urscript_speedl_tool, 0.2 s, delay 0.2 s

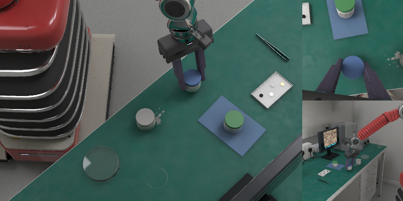R 50 1165 616, 12 96 -25, -89 -1 -46, 48. Camera 1209, -4 90 43, 100 5 0

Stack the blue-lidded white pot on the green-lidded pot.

speedl(in_tool([0.226, -0.053, -0.014, 0.00, 0.00, 0.00]), a=5)
rq_move(170)
